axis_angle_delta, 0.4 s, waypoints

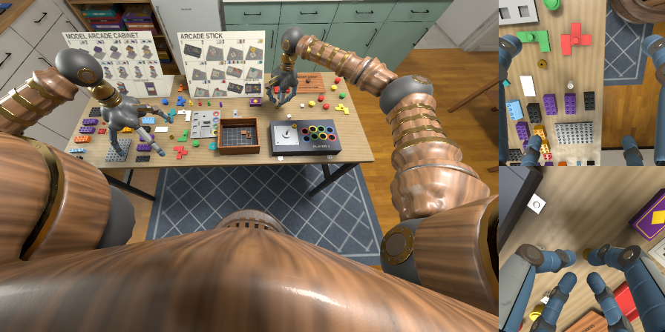R 766 -79 871, -1 0 -100, 100 4 -1, 29, tips 0 -24 179, 24 0 178, 0 24 178, -24 0 179. L 416 455 969, 0 0 -100, -64 -77 0, 195, tips 0 110 179, 110 0 179, 0 -110 179, -110 0 179. Base. Camera 78 6 1522, 41 4 -91, 11 -99 0

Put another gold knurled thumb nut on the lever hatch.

right position: 1.1 0.6 -0.2; rotation: 0.02 -0.06 1.00 7.8; gripper: 2.9; thumb: 0.0 0.0 0.0; index: 0.0 0.0 0.0; middle: 0.0 -0.1 -0.1; ring: 0.0 0.0 0.0
left position: 0.0 0.0 0.0; rotation: -0.26 -0.16 0.95 0.3
base: -0.1 0.0 0.0
